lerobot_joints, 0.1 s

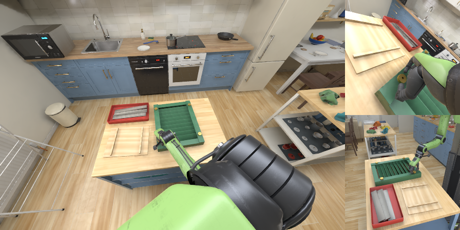R joints -4 3 96 -55 5, 466 -177 58, 0 0 -100, 100 -6 0, 22, tips 16 21 106, 17 73 108, 7 43 74, -10 40 66. Torso joints 920. Base. Head -35 52. Camera 112 -43 818, 51 -35 -79, -57 -82 0
{"j1.pos": -4.0, "j2.pos": 2.7, "j3.pos": 96.0, "j4.pos": -55.1, "j5.pos": 4.6, "grip.pos": 23, "thumb_x.pos": 16.5, "thumb_y.pos": 21.1, "thumb_z.pos": 106.0, "index_x.pos": 16.5, "index_y.pos": 72.6, "index_z.pos": 107.7, "middle_x.pos": 6.6, "middle_y.pos": 43.4, "middle_z.pos": 73.7, "ring_x.pos": -9.9, "ring_y.pos": 40.4, "ring_z.pos": 65.8, "t1.pos": 920.1, "forward.pos": 0.0, "left.pos": 0.0, "turn_left.pos": 0.0, "pan.pos": -34.9, "tilt.pos": 51.9}

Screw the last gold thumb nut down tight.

{"j1.pos": -4.2, "j2.pos": 2.8, "j3.pos": 100.3, "j4.pos": -59.1, "j5.pos": 4.6, "grip.pos": 25, "thumb_x.pos": 16.4, "thumb_y.pos": 19.2, "thumb_z.pos": 106.4, "index_x.pos": 16.2, "index_y.pos": 74.9, "index_z.pos": 107.7, "middle_x.pos": 6.6, "middle_y.pos": 43.4, "middle_z.pos": 73.8, "ring_x.pos": -9.9, "ring_y.pos": 40.4, "ring_z.pos": 65.9, "t1.pos": 920.1, "forward.pos": 0.0, "left.pos": 0.0, "turn_left.pos": 0.0, "pan.pos": -34.8, "tilt.pos": 51.9}
